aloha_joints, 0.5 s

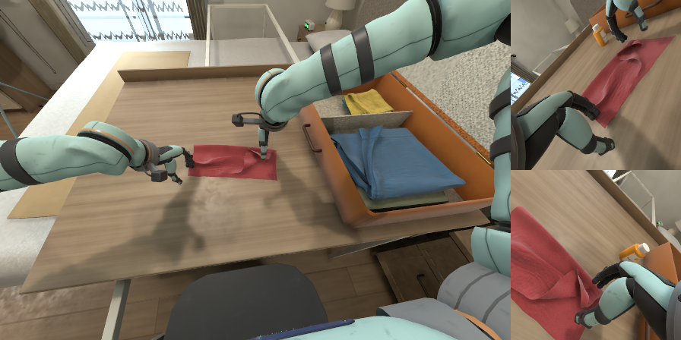R joints 128 50 -118 113 105 -63 114, 483 -91 51, -29 8 -95, 94 -17 -30, 53, tips 13 6 105, 18 71 105, 4 72 105. L joints 78 73 -70 131 79 -68 82, 447 133 27, -12 -10 -99, -91 40 7, 44, tips 12 -11 105, 18 -67 105, 4 -68 105. Torso joints 192. Base. Head -9 46. Camera 170 -12 430, 54 -10 -84, -15 -99 3
[1.364, 1.271, -1.226, 2.282, 1.380, -1.191, 1.433, 0.55, 0.012, -0.011, 0.105, 0.018, -0.067, 0.105, 0.004, -0.068, 0.105, 2.236, 0.878, -2.052, 1.974, 1.840, -1.094, 1.995, 0.66, 0.013, 0.006, 0.105, 0.018, 0.071, 0.105, 0.004, 0.072, 0.105, 0.192, 0.000, 0.000, 0.000, -0.149, 0.798]

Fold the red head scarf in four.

[1.364, 1.271, -1.226, 2.282, 1.380, -1.190, 1.433, 0.54, 0.012, -0.011, 0.105, 0.018, -0.067, 0.105, 0.004, -0.068, 0.105, 2.332, 0.702, -2.138, 1.985, 1.724, -1.188, 2.510, 0.47, 0.013, 0.012, 0.105, 0.018, 0.061, 0.105, 0.004, 0.062, 0.105, 0.192, 0.000, 0.000, 0.000, -0.149, 0.798]
